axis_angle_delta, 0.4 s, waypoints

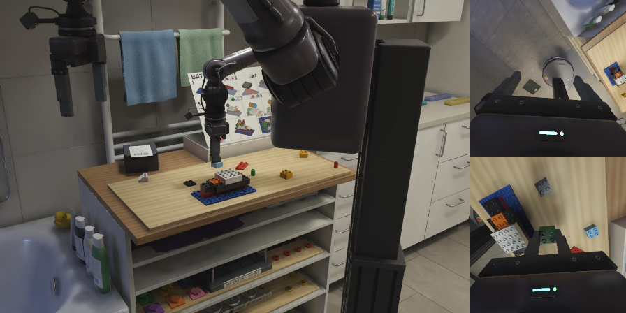R 379 -406 107, 1 0 -100, 49 -87 1, 30. L 470 208 424, 0 0 -100, 0 -100 0, 110. Base. Camera 29 937 618, 19 -92 -35, -98 -21 1

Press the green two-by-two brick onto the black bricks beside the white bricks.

right position: -8.3 3.3 0.9; rotation: 0.00 0.03 1.00 14.9; gripper: 0.0
left position: 0.0 0.0 0.0
base: 0.0 0.0 0.0
